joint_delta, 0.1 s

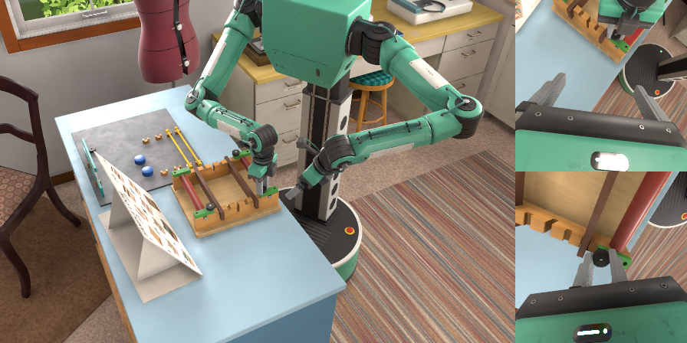R joints 53 3 -69 86 50 -103 159, 527 90 112, 0 0 -100, -100 -5 0, 25. L joints 77 61 -85 103 109 -66 -56, 563 247 235, -3 -53 -85, -100 4 1, 110. Torso joints 781. Base. Camera 1602 760 1267, -64 -41 -65, -54 84 0

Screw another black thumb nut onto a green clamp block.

R500499500497500501499515
